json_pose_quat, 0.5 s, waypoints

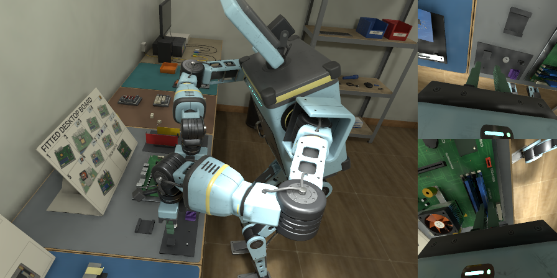R 406 133 62, 0 0 -100, -98 21 0, 4. L 482 375 95, -1 0 -100, -21 -98 0, 29. Base. Camera 491 896 764, -15 -81 -57, -99 14 7
{"right": {"position": [0.406, 0.133, 0.062], "rotation": [0.002, 0.630, -0.776, 0.001], "gripper": 0.004}, "left": {"position": [0.482, 0.375, 0.095], "rotation": [0.000, -0.995, 0.103, 0.004], "gripper": 0.029}, "base": [0.000, 0.000, 0.000]}

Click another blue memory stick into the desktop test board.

{"right": {"position": [0.409, 0.136, 0.042], "gripper": 0.000}}
